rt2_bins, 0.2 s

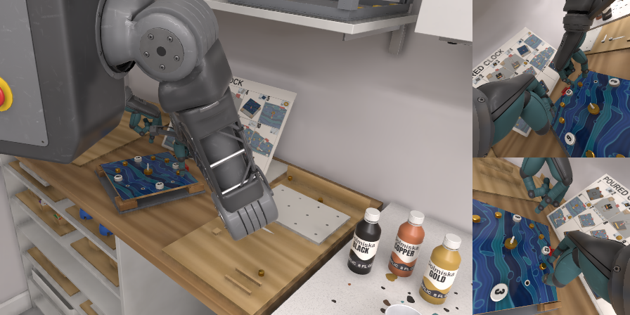R 495 -108 956, 0 -1 -100, 96 28 0, 18, tips 15 24 125, 15 69 126, 6 45 66, -10 41 59. L 548 10 1007, 4 -9 -99, -39 92 -10, 0, tips 21 -44 80, 17 -48 125, 7 -44 74, -10 -40 66. Base. Camera -503 -438 1522, 88 15 -45, 20 -98 6

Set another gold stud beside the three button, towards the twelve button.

0 128 104 132 122 126 142 212 128 129 128 128 127 128 128 128 131 128 127 130 112 97 124 112 120 129 255 128 128 128 128 128 128 128 128 128 128 128 128 128 128 128
